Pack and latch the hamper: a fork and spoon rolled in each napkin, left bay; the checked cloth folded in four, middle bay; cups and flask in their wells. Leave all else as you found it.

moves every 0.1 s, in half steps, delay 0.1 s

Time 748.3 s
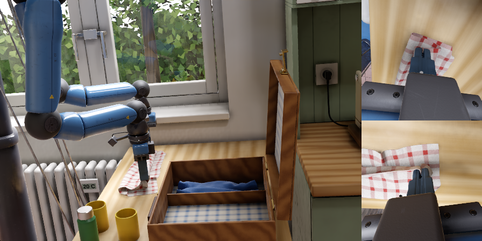C517 R454657609500600501514501401002e398584554 L450658695500600500600500500002e376586669

R496496498498498500500 L500492502
R490490499498496500500 L500482502
R484484501498494500500 L500474502502502500500
R480480502498492500500 L498468502502504500500
R478476502498492500500 L498464502500504500500
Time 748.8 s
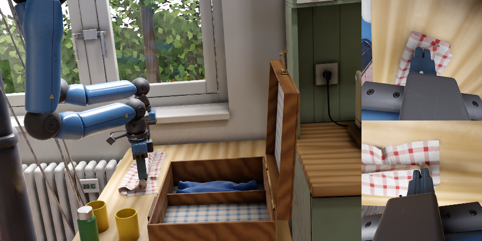C517 R453655609500600500516500401002e397584553 L451654695500600500600500499002e375586669

R476474502500492500500 L496464502500504500500
R476474502500490500500 L496466500500504500500
R478474500500490500500 L498468500500504500500
R478474502500492502500 L496468500500504500500
R480472502500492502500 L494470500500504500500
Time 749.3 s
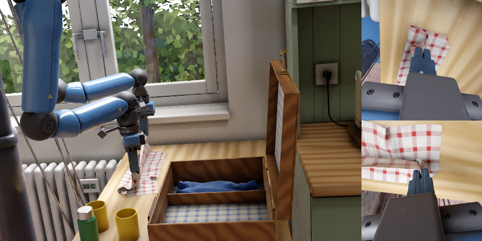C517 R447648610500600500525499403002e396583548 L450645695501600500600499495002e374586669

R482472501498492500500 L494470500500504502500
R482470501498492500500 L492470501500504502500
R482470501500490500500 L490472501
R482472501500490500500 L488474501500502500500
R480474502500490500500 L486474501500504500500
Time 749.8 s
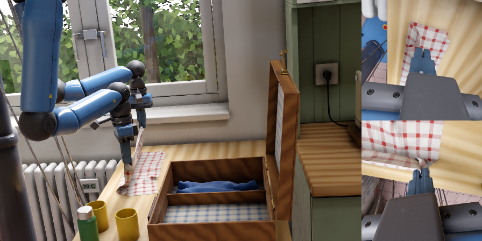C517 R441640610500600499533499406002e397582544 L448637695500600500600500492002e373587668

R476476502500490500500 L482478501
R472484502500490502500 L476486502
R470492502500490502500 L472496502
R472500502500492500500 L470504502
R474504502500494500500 L470512502
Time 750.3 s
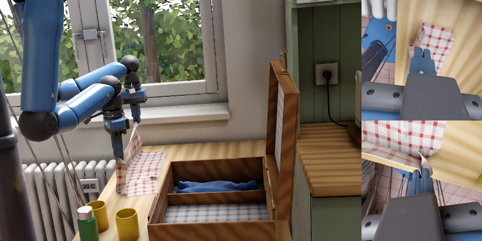C517 R435635611500600499542499409002e399581540 L443632696500600500600500490002e369587667

R478510502 L474518502
R484514501 L476524502
R490512501 L484520503
R494508500 L490514501
hold
